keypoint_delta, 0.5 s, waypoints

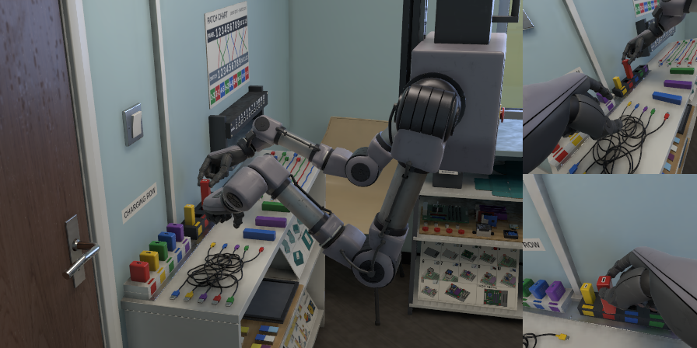R -163 648 1728, -31 74 -60, -93 -10 36, 0, tips 22 44 123, 23 76 128, 5 34 76, -11 32 67, -26 33 61. L -90 632 1418, 7 91 40, 65 26 -72, 15, tips 21 -35 124, 25 -95 126, 5 -35 76, -11 -33 67, -26 -32 61. Base. Camera 785, -1 34 94, 100 3 0

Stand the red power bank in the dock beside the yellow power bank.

R472515505497490490497492492t503527485i498476495m500500500r500499501l500500500 L500500500497499503503501497t500500500i500500500m500500500r500500500l500500501
